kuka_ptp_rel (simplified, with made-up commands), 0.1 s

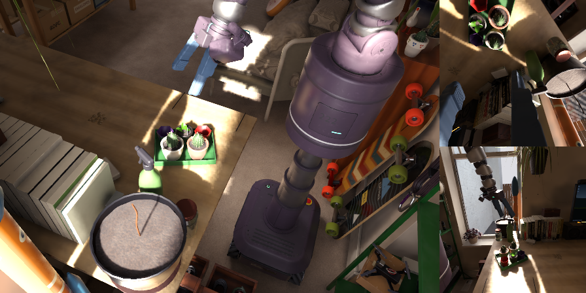R joints 58 7 6 32 -2 4 -26, 327 -407 345, 31 -22 -93, 59 81 0, 95. Torso joints 425. Camera 990 -123 940, -63 -18 -75, -37 93 9

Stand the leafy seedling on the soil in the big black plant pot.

PTP_REL {A1 1.24, A2 1.05, A3 0.29, A4 0.08, A5 0.19, A6 -1.04, A7 0.94}
GRIP(91.6)
